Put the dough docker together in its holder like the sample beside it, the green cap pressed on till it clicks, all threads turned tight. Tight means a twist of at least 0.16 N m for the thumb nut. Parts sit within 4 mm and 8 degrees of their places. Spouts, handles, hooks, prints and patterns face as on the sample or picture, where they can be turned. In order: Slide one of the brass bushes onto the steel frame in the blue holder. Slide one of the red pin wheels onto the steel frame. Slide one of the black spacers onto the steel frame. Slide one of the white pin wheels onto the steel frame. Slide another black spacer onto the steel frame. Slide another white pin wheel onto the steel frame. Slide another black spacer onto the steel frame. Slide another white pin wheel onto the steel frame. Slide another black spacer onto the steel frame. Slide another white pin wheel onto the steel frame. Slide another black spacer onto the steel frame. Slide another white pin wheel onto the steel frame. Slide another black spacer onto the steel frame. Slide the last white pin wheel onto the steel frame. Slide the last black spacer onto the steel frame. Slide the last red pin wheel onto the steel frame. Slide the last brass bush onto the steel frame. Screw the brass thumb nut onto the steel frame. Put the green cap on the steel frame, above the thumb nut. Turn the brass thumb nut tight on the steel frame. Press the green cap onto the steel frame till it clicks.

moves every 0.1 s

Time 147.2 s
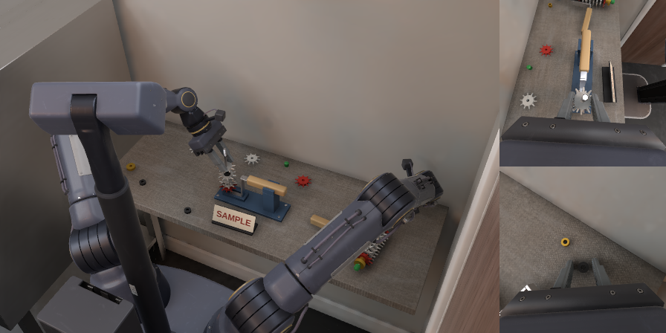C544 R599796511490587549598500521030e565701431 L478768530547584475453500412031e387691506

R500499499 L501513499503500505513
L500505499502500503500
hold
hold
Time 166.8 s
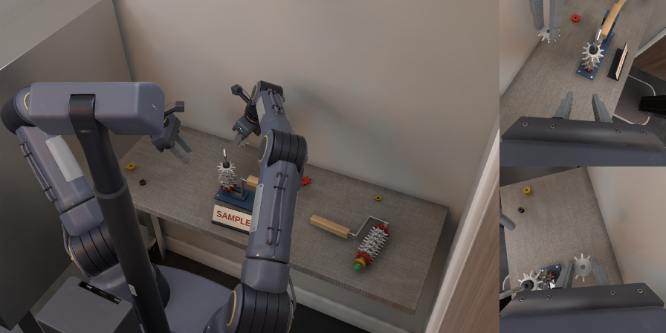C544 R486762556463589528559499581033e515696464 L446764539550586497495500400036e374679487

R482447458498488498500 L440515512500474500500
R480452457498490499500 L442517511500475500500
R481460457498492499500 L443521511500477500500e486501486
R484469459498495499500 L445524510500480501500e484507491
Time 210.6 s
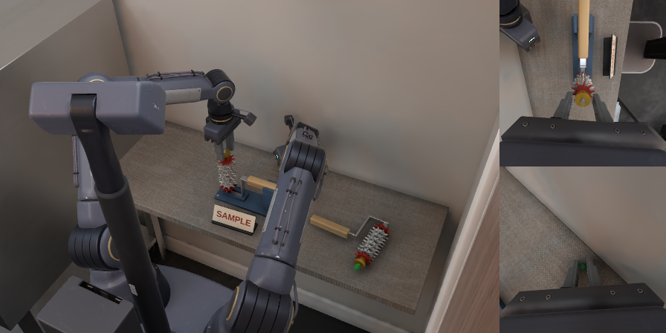C544 R522796562481587546593500537014e526707466 L477755531500600500454500411038e409677497

L499499499500473500500
hold
L500499499
hold
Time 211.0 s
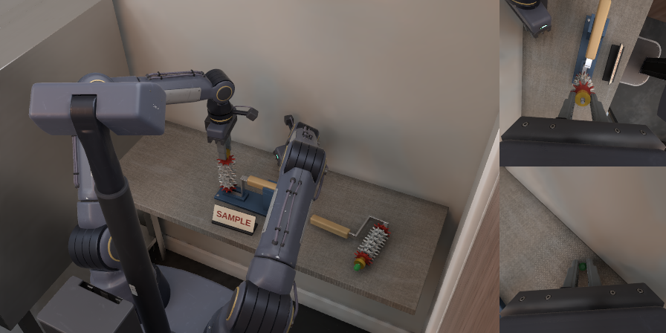C544 R522796562481587546593500537014e526707466 L477755531500600500469500405027e409676497

hold
L500499499501503500500
L500499499501517500500
L500500499500534500500
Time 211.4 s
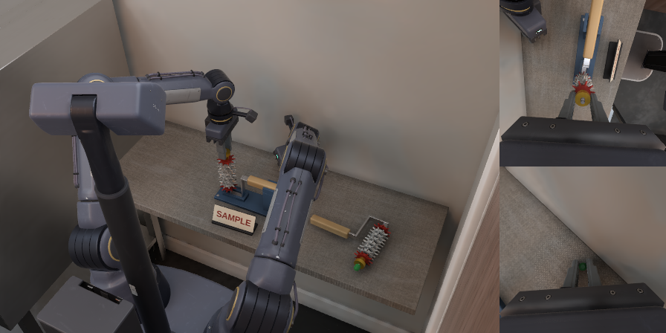C544 R522796562481587546593500537014e526707466 L477755531500600500453500411027e409676497

L500500499500550500500e494510511
L500500499500557500500
L500500498500562500500
L500500498500561500500e494513511
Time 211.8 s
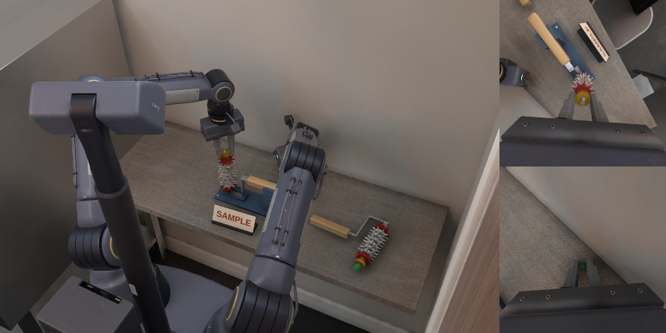C544 R522796562481587546593500537014e526706466 L477755531500600500404500473027e407680500

L500500498500563500500
L500500499500562500500
L500500499500563500500e495515511
L500500499500562500500
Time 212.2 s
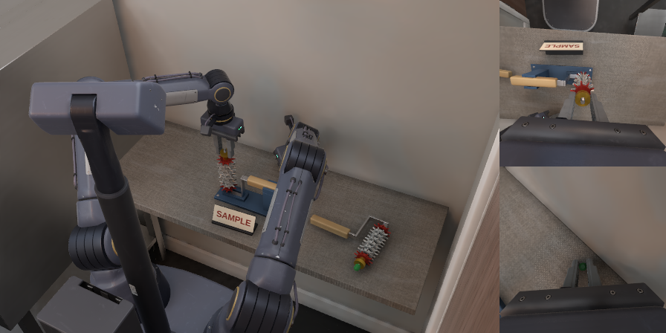C544 R522796562481587547593500537014e526707466 L477755531500600500419500558027e404685504

L500500499500563500500e496517512
L500500499500562500500
L500500499500562500500
L500500498500563500500e497516510
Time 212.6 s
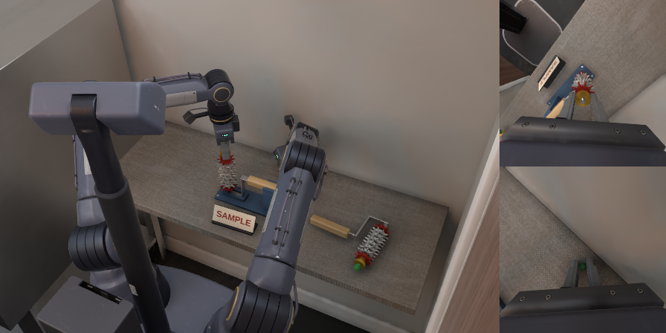C544 R522796562481587546593500537014e526707466 L477755531500600500494500600027e402690508

L500500498500563500500
L500500498500563500500e498517510
L500500499500564500500
L500500499500562500500e499517509
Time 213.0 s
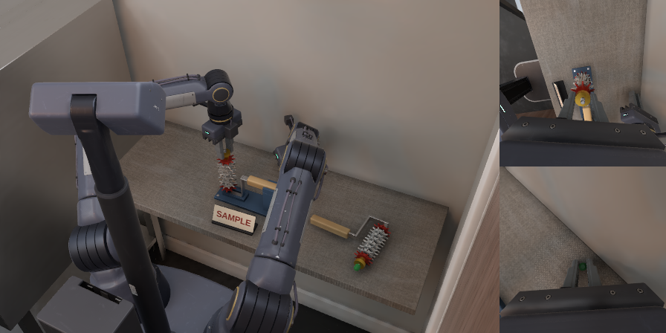C544 R522796562481587546593500537014e526707466 L477755531500600500575500567027e401696512

L500500499500563500500
L500500498500562500500e500516508
L500500498500562500500
L500500498500562500500e501515507
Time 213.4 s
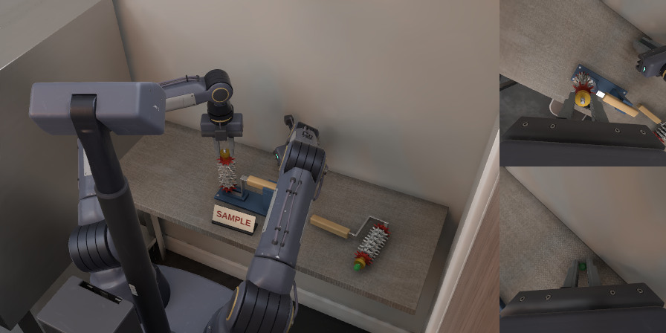C544 R522796562481587546593500537014e526707466 L477755531500600500600500495027e400702515

L500500499500563500500
L500500499500562500500e502515507
L501500499500554500500
L501500499500545500511
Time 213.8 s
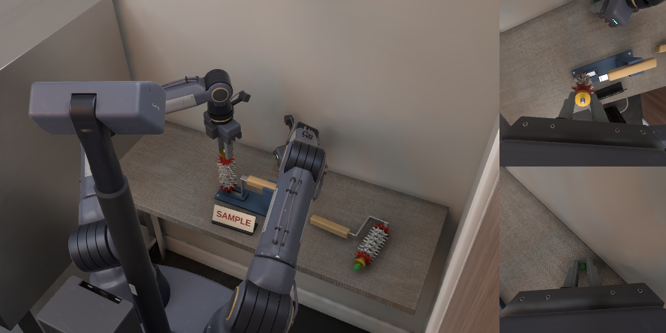C544 R522796562481587546593500537014e526706466 L477755531500600500556500417027e401708517

L501500498500527500500e502508503
L500500498500510500500
hold
L500500499500500500500
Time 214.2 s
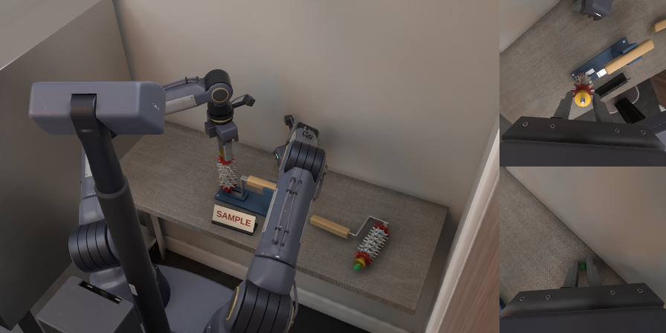C544 R522796562481587546593500537014e526707466 L477756531500600500541500409038e401709518

hold
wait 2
L500498499500483500500
L500498499500465500500
L501498499501451500500e501491497
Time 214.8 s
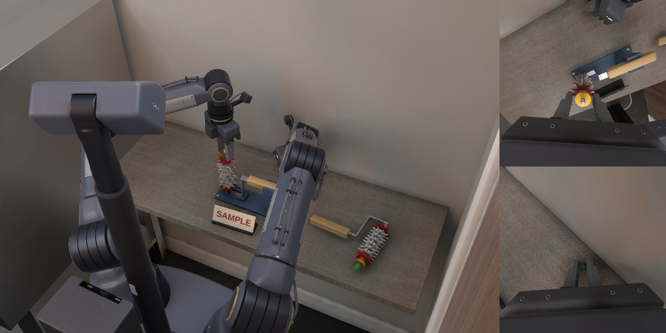C544 R522796562481587546593500537014e526706466 L477756531500600500562500421038e401707517

L501499498501444500500
L500500498500439500500e501489495
L500499499500438500500
L500499499500438500500e501489495
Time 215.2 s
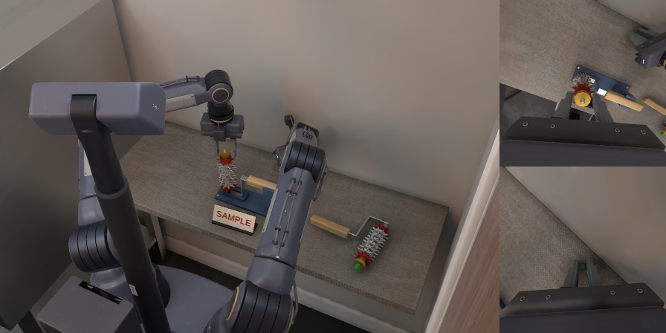C544 R522796562481587546593500537014e526707466 L477756531500600500600500493038e401702515

L500498499500437500500
L500499498500437500500e502488495
L500499499500436500500
L500500499500438500500
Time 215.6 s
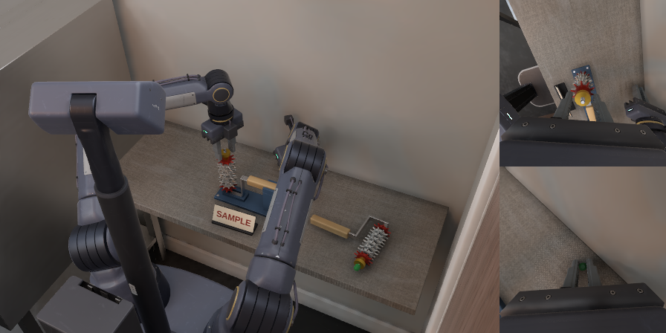C544 R522796562481587546593500537014e526706466 L477756531500600500567500574038e401697512

L500499499500438500500e503488493
L500499499500437500500
L500499499500438500500e504489493
L500499499500439500500
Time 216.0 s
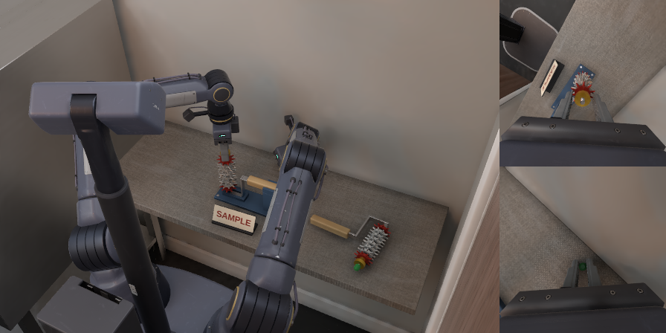C544 R522796562481587546593500537014e526707466 L477756531500600500485500599038e402691509

L500499498500438500500e505488493
L500499499500438500500
L500499499500437500500
L500499499500437500500e506490492
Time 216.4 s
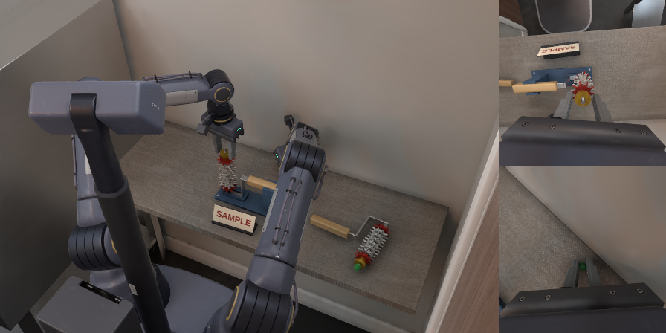C544 R522796562481587546593500537014e526706466 L477756531500600500413500549038e404685505

L500499498500439500500
L500499499500437500500
L500499499500438500500e507490492
L500499499500437500500
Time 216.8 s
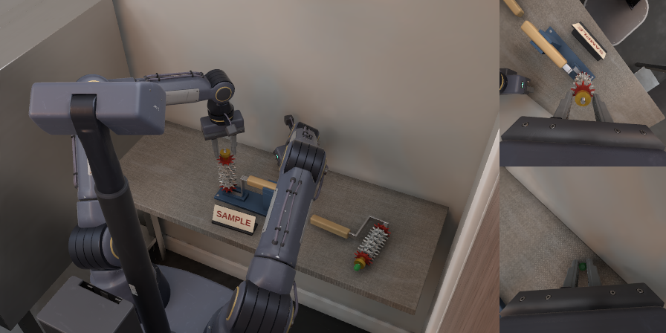C544 R522796562481587546593500537014e526707466 L477755531500600500407500463038e406680501

L500500499500440500500
L500499499500446500500e506493493
L500499499500457500462
L499499499501475500500
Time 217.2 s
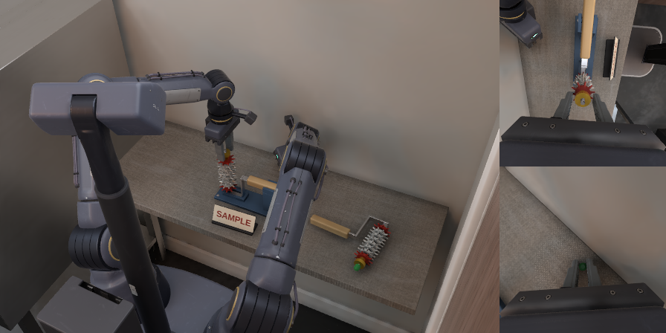C544 R522796562481587546593500537014e526707466 L477756531500600500458500409038e409677497

L500499499501490500500
hold
hold
hold
